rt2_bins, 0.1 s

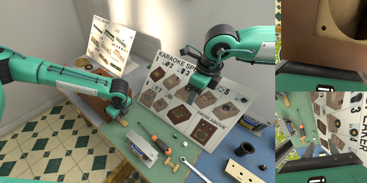R 465 -176 224, 0 -1 -100, 78 -63 0, 50. L 482 125 29, 9 11 -99, 81 -59 1, 14. Base. Camera 135 6 593, 68 5 -73, 8 -100 0

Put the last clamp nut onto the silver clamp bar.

0 128 128 128 128 128 128 140 127 127 140 128 128 129 237 128 128 128
